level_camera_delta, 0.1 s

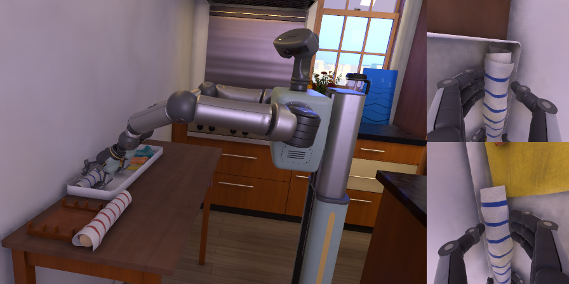R -418 500 1299, -64 76 9, 75 65 -10, 46, tips 0 -32 145, 23 31 147, 0 31 146, -23 31 147. L -441 499 1126, -65 75 10, -74 -66 11, 47, tips 0 33 145, 23 -31 147, 0 -32 147, -23 -31 147. Base. Camera 545, 2 27 96, 100 -8 0

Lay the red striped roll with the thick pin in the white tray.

R499500500500500500501t500500500i500500500m500500500r500500500 L500500500500500500501t500501500i500499500m500500500r500500500 B500500500
